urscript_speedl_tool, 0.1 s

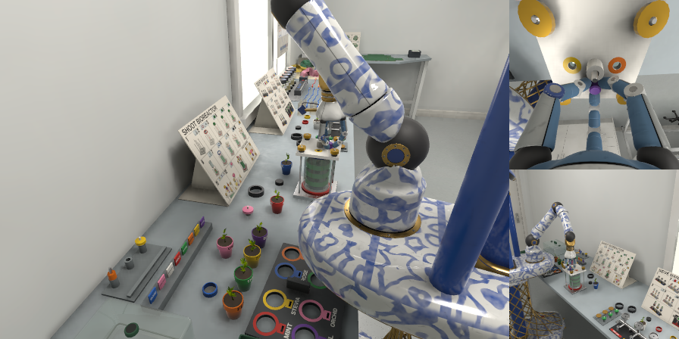R 239 408 912, 8 100 0, 74 -6 67, 13, tips 0 -14 147, 14 8 146, -12 8 146. Base. Camera 602, -1 48 88, 100 2 0

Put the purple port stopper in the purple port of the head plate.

speedl(in_tool([0.000, 0.000, 0.000, 0.00, 0.00, 0.00]), a=5)
rq_move(229)
set_thumb([0.000, 0.000, 0.000])
set_index([0.000, 0.000, 0.000])
set_middle([0.000, 0.000, 0.000])
set_base([0.000, 0.000, 0.00])
